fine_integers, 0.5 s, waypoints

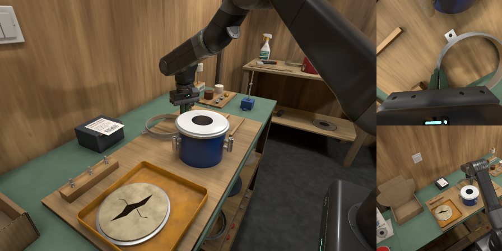R 692 -206 848, -1 0 -100, 45 89 0, 2. Base. Camera 269 395 1230, 48 -72 -49, -82 -57 2
69163,-20642,84778,-7303,-30497,-15,236,0,0,0

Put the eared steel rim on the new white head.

69074,-20588,95086,-7171,-30547,73,30,53,84,4
